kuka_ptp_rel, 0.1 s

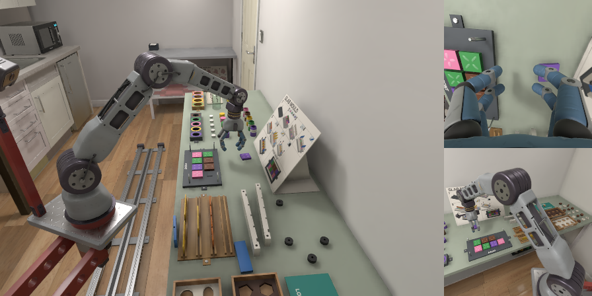R joints 36 41 79 2 64 21, 832 -368 66, -3 7 -100, 52 -85 -8, 51, tips 18 -34 146, 18 34 146, -18 34 146, -18 -33 146. Torso joints 296. Base. Camera -228 -739 708, 80 32 -50, 36 -93 -1

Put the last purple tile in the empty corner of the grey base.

PTP_REL {A1 0.54, A2 2.03, A3 -3.28, A4 -0.98, A5 0.30, A6 -1.27}
SET_index({index_x 0.0, index_y -0.3, index_z 0.9})
SET_middle({middle_x 0.0, middle_y 0.3, middle_z 1.0})
